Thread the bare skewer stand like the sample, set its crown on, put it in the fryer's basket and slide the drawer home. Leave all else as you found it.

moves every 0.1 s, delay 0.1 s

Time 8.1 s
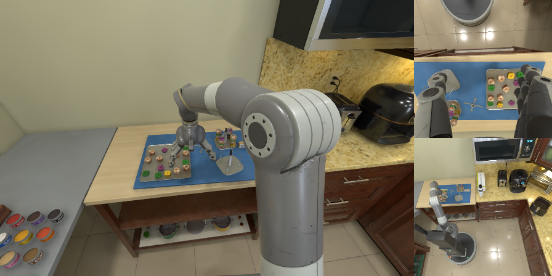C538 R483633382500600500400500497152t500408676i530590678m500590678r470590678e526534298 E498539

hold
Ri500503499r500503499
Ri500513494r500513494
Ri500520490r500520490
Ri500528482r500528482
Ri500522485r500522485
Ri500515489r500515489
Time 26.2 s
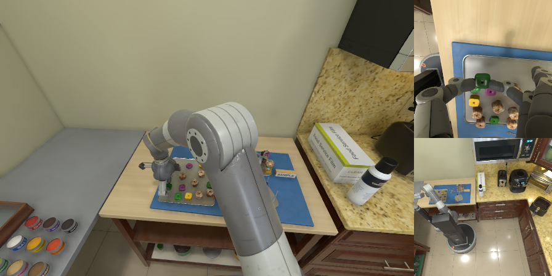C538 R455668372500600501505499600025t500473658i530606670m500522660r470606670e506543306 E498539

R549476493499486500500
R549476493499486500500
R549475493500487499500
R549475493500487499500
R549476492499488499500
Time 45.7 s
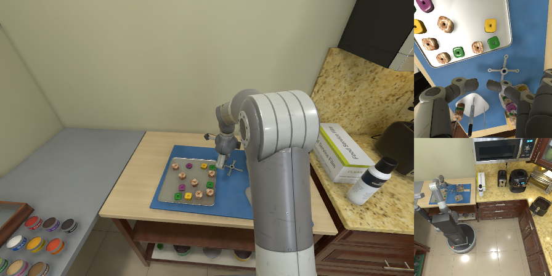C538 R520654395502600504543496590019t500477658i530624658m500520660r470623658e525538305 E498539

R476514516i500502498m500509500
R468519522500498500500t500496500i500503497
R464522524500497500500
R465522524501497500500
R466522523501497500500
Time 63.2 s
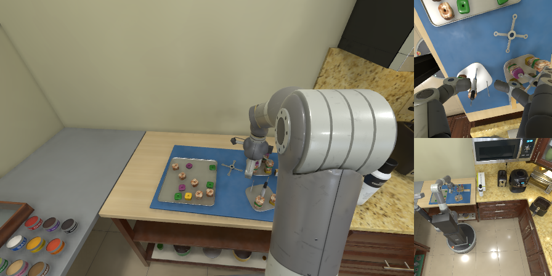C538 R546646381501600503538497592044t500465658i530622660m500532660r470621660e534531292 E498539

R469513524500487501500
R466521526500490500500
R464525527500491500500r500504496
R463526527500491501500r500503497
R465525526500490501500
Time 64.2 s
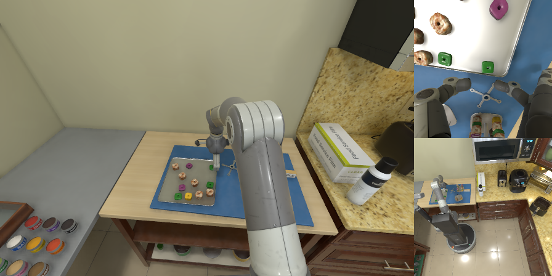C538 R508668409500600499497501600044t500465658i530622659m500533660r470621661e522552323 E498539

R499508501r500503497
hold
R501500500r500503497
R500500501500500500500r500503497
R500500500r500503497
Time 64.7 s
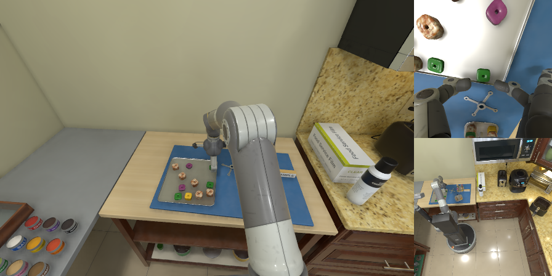C538 R506673410500600500496500600044t500465658i530622659m500533660r470619662e521554326 E498539

Rr500503497
R500503500
R500507501
R500512501
R501515501
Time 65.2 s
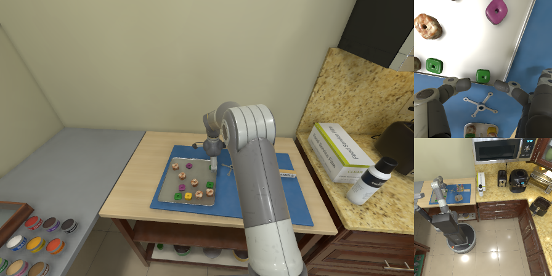C538 R506674411500600500496500600044t500465658i530622659m500533660r470616665e520555327 E498539

R501513500r500506495
R500508500
hold
R500501500r500505496
Rr500505496
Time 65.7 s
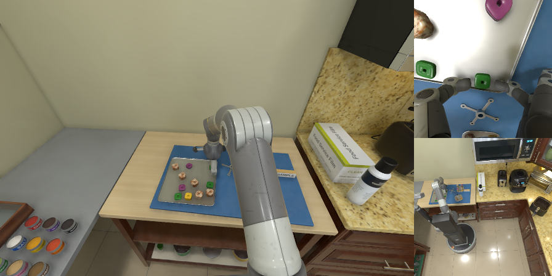C538 R506680411500600500496500600044t500465658i530622659m500533660r470618663e520557329 E498539

Rr500505496
Rt500502500i500502498m500496500r500504496
Rt500510500m500488500
Rt500512500m500488500
Rt500512500m500490500
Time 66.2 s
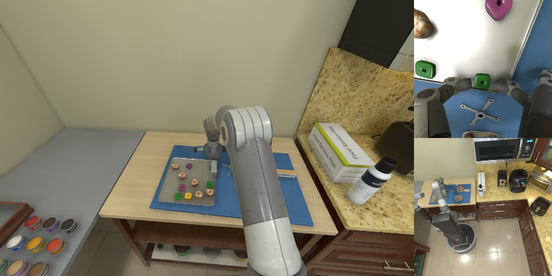C538 R506680411500600500496500600034t500469658i530622660m500526660r470624658e520557329 E498539

Rt500501500i500502498m500499499r500499501
Rt500501498i500499501m500497497r500494505
Rt500500498i500495504m500496497r500493506
R500499500t500502498i500494505m500495498r500492506
R500495500i500493505m500496499r500492506
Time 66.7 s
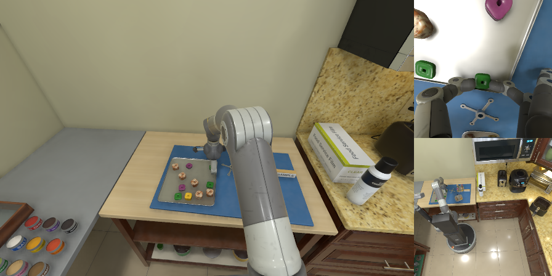C538 R506680411500600500496500600026t500473658i530618663m500522659r470619662e520557329 E498539

R500487499t500503499i500494504r500492506
R503479497i500496503m500496499r500492505
R513471490500502500500i500494504r500492505
R524466483500504500500t500504499i500494504r500492505
R532467476500505500500i500497502r500493504
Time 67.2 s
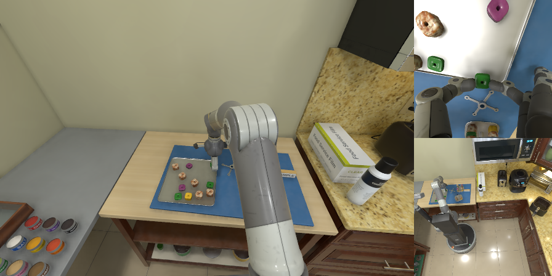C538 R509671409500600500497500600025t500473658i530611668m500522660r470608669e522552324 E498539

R537471473499506500500i500498501m500495499r500494503
R538473472499506500500
R538474472499506500500
R538474472499505500500i500497501m500495498
R539475472499505500500
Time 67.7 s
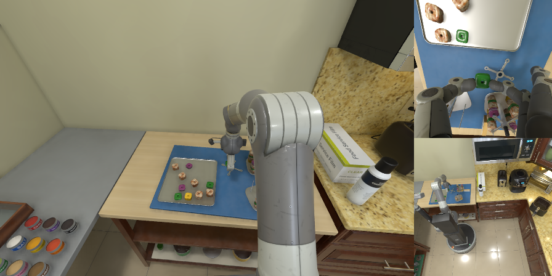C538 R530653393499600501509499600025t500474658i530606671m500522661r470600673e532536304 E498539

R539480472499507499500i500497502
R538486471499509499500i500496502
R540495470499508500500
R543502469499505500500
R544505468499505500500
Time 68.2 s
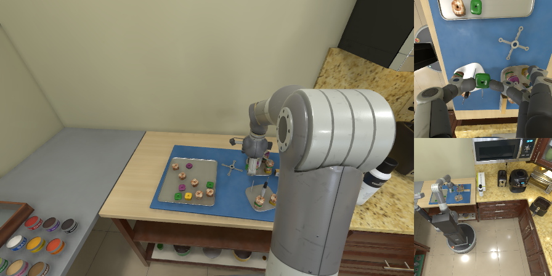C538 R552646377499600501522499598025t500474658i530600674m500522661r470600673e537530290 E498539

R543505468499506500500
R542505469499506499500
R540505471499505499500
R530503478500504500500
R519502486500503500500
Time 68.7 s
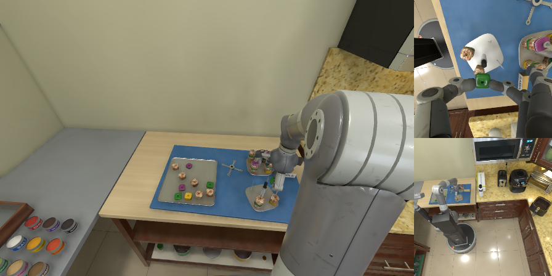C538 R572649361500600500530500595025t500474658i530600674m500522661r470600673e541528283 E498539

R508501494
hold
R500500500
hold
R499501500
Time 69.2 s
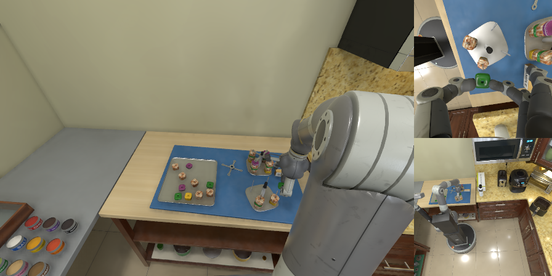C538 R577649357499600500533500594025t500474658i530600674m500522661r470600673e542528282 E498539

R496506502
R493512503
R494516503
R497516501
R500515500
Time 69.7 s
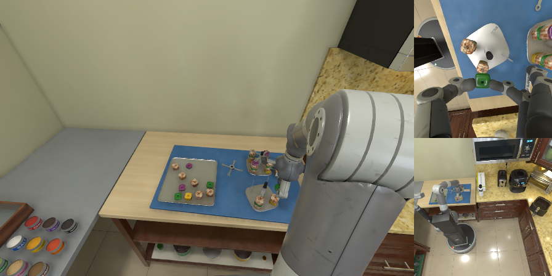C538 R575655358500600500533500594025t500474658i530600674m500522661r470600673e542528284 E498539

R500516500
R500522500
R500527500
R500523500
R500514500
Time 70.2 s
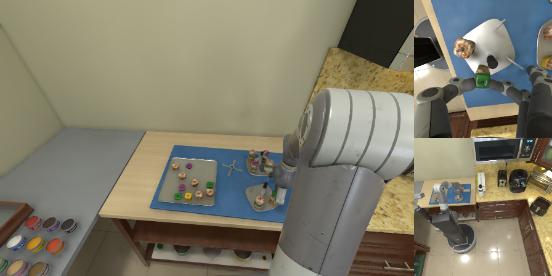C538 R575667358499600500533500594025t500474658i530600674m500522661r470600673e543531292 E498539

hold
R500501499
hold
hold
R500499500t500502499m500496498
R500497500t500501500m500499500
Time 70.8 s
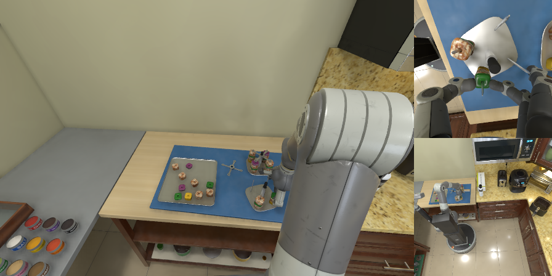C538 R575669358500600500533500594025t500474658i530600674m500522661r470600673e543532294 E498539

R500494500t500499500m500501500
R500489500t500498500m500502500
R497476500t500496500m500504500
R491465501t500492500i500507496m500509500r500507496
R476465502500499499500t500492501i500515491m500510500r500514492
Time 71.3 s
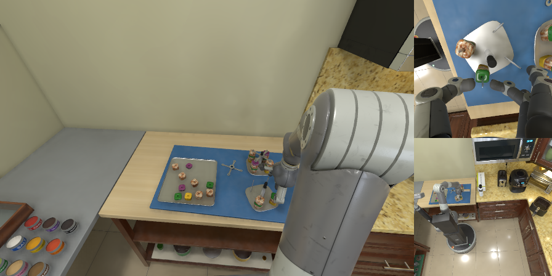C538 R574661358500600500533500594029t500472658i530600674m500525661r470600673e542530289 E498539

R462472504500498499500t500494500i500516490r500515491
R452481505500498500500i500515490r500514491
R449487504500498501500i500512491m500501499r500512491
R449490504500498500500
R448491504500498500500i500504496r500505495
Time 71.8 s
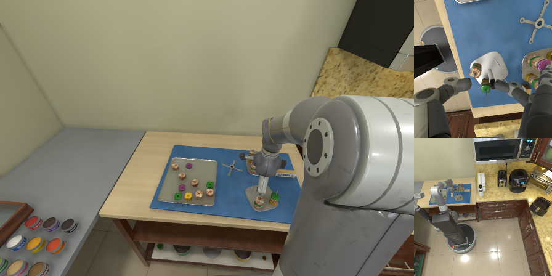C538 R551649360500600501530499595045t500465658i530621660m500533660r470621661e537527278 E498539

R448494504501497500500i500502498
R450498504501497501500r500502498
R452509504501498501500i500504496
R454521505501498500500
R454526504500498500500
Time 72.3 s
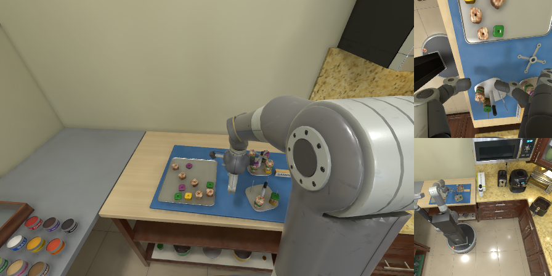C538 R524649363501600503526497597045t500465658i530622660m500533660r470625656e533527278 E498539

R454526504501498501500i500505496
R455526504501498501500
R455526503501498501500i500503497
R456526504501498501500e478510520
R460524503501498500500
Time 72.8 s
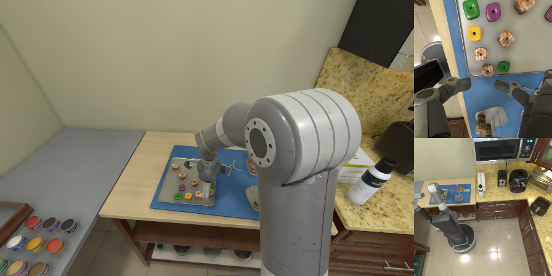C538 R499664365501600503522497597045t500465658i530625656m500533660r470625656e525531290 E498539

R474521502501498500500
R489517501
R498509500
hold
hold
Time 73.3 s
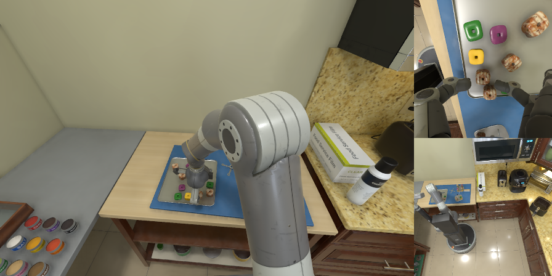C538 R489673366501600504520496598045t500465658i530625657m500533660r470625657e517535298 E498539

hold
R501500500
hold
R501502500
R501504501
R501508501
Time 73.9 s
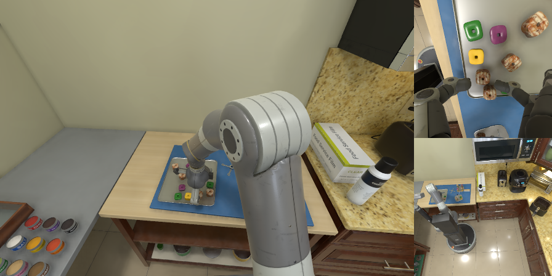C538 R489673366501600504520496598045t500465658i530625657m500533660r470625657e517536299 E498539

R500512501
R500513500
R500510500
R500505500
R500502500
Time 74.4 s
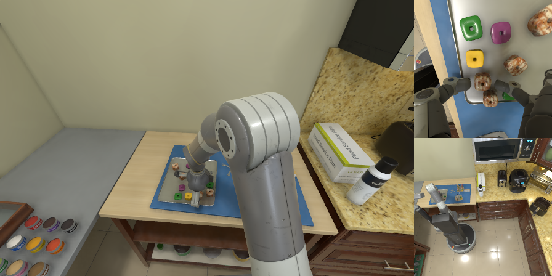C538 R489679366501600504520496598045t500465658i530625657m500533660r470625657e516537302 E498539

hold
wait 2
Rt500507500m500492500
Rt500510500m500488500
Rt500512500m500488500
Rt500501500i500499501m500499500r500499501
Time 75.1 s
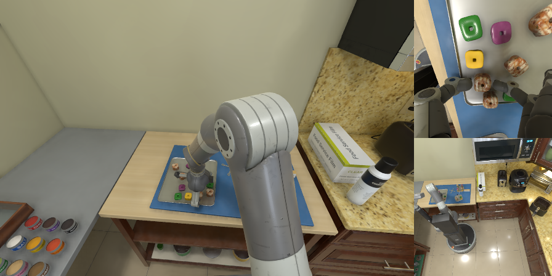C538 R489679367501600504520496598032t500470658i530625657m500526660r470625657e515538302 E498539

Rt500501499i500494505m500498498r500495505
Ri500493506m500497497r500493506
R501496500t500503498i500493506m500495497r500493506
R501487500i500492506m500496499r500492506
R507476499i500492506r500492506
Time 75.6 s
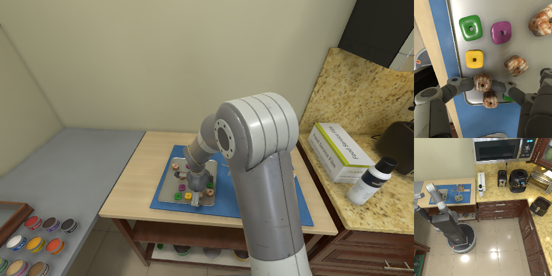C538 R489678366501600504520496598031t500471658i530619662m500525659r470619662e516537301 E498539

R517465498t500503499i500492506r500492506
R529460497i500492505m500496499r500492505
R538462497500501500500t500503499i500492505r500493504
R542466496
R544467496i500494503m500495498r500494503
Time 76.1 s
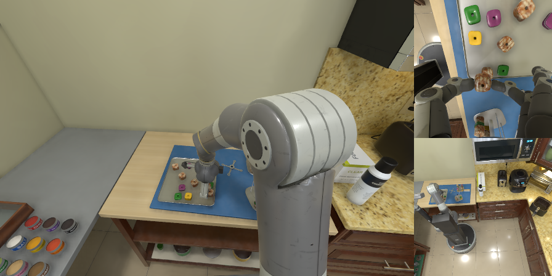C538 R503659365500600505521495598030t500472658i530606671m500525660r470606670e527529285 E498539

R546470496r500494503
R548476496
R551483496i500498501
R553491495499501499500
R555497495
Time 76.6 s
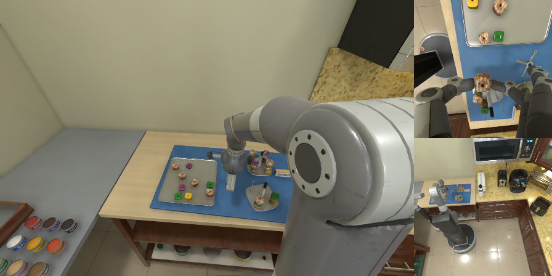C538 R530646363500600505521495598030t500472658i530601673m500525660r470600673e534526274 E498539

R555501495
R554502495
R554504495
R554505495500501500500
R552506495
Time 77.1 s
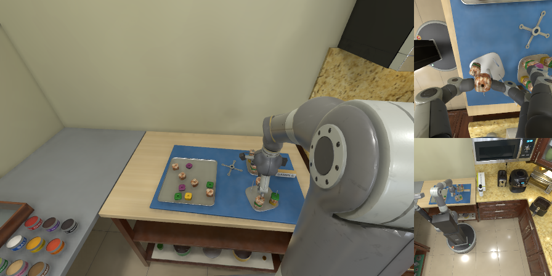C538 R560647359500600504522496598030t500472658i530600674m500525660r470600674e538526276 E498539

R544505496
R531503498
R517501499
R507500499
hold
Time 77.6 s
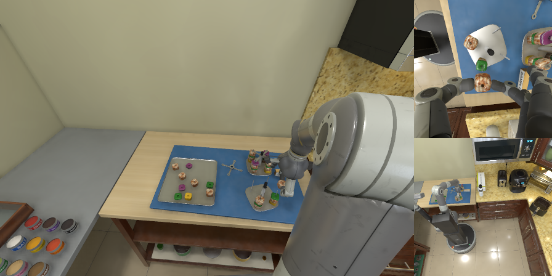C538 R577648358500600504523496597030t500472658i530600674m500525660r470600674e541527279 E498539

R499500500500500499500
hold
hold
R496506501
R493512502
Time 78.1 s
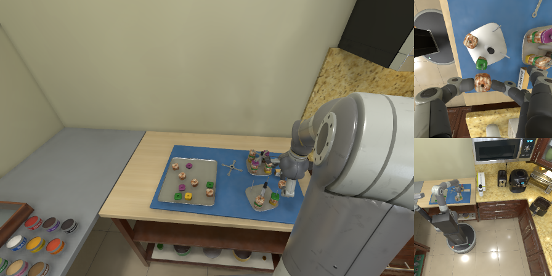C538 R577649358501600504522496597030t500472658i530600674m500525660r470600674e541527279 E498539

R494515502
R497516501
R499514500
R500513500
R499518500
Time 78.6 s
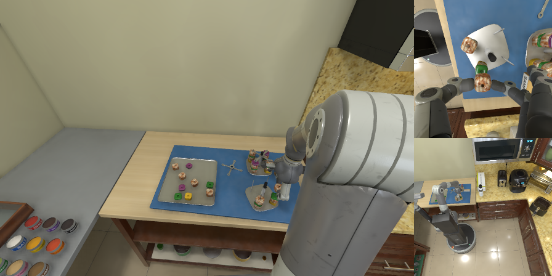C538 R575656358501600504522496597030t500472658i530600674m500525660r470600674e541528284 E498539

R500522500
R500519500
R500511500
R500505500
hold
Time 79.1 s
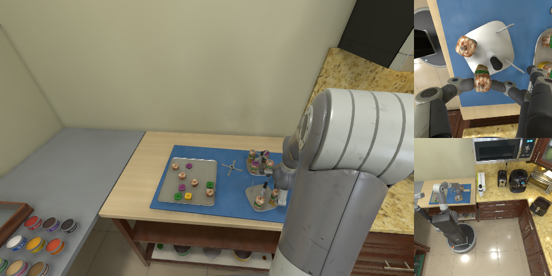C538 R575666358501600504522496597030t500472658i530600674m500525660r470600674e542530290 E498539

R500500500
hold
Rm500497499
R500499500t500501500m500499500
R500497500t500499500m500501500
R500493500t500498500m500502500
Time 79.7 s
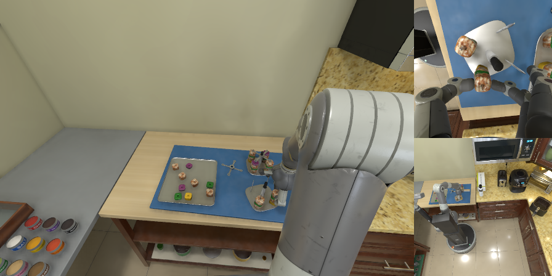C538 R575666358501600504522496597030t500472658i530600674m500525660r470600674e542530290 E498539

R498489500t500496500m500503500
R493479503500499500500t500495500m500504500
R486471508500497500500t500495500i500512493m500505500r500512493
R473480515500491500500i500518489r500518489
R460495521499486500500t500498500i500518488r500519488
